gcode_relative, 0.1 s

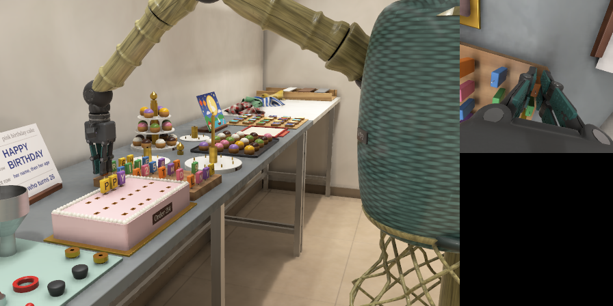R 862 -460 59, 1 0 -100, 90 -44 1, 11. Base. Camera 542 973 447, -5 -97 -23, -100 6 0

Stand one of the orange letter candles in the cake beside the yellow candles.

G91 G1 X0.0 Y0.0 Z6.7 A0.0 B0.0 C0.0 S0.3
